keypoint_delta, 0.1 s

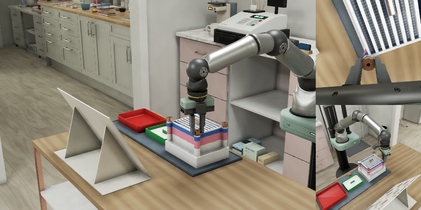R 126 619 1500, 0 100 1, 95 0 31, 24. Base. Camera 771, -1 33 94, 100 2 0

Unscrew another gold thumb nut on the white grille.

R500500501528500497472501499
